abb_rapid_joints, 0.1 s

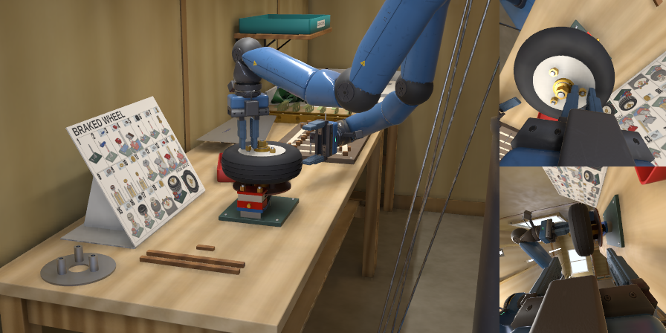R joints 48 1 64 80 -110 -28, 385 -247 128, 43 90 0, 0 0 -100, 88. L joints -30 24 82 0 -107 146, 510 -35 178, 0 0 -100, 90 44 0, 19. Torso joints 818. Camera 179 1456 556, 21 -94 -28, -98 -21 -1
T_ROB_R: MoveAbsJ [48.2,0.8,63.6,79.6,-110.1,-27.5], vmax, fine, tool0;
T_ROB_R: g_MoveTo 88.0;
T_ROB_L: MoveAbsJ [-30.2,24.3,82.3,0.0,-106.6,146.4], vmax, fine, tool0;
T_ROB_L: g_MoveTo 18.9;
Set_torso [817.8];

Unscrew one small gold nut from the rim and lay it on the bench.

T_ROB_L: MoveAbsJ [-30.2,24.2,82.4,0.0,-106.6,146.1], vmax, fine, tool0;
T_ROB_L: g_MoveTo 27.0;
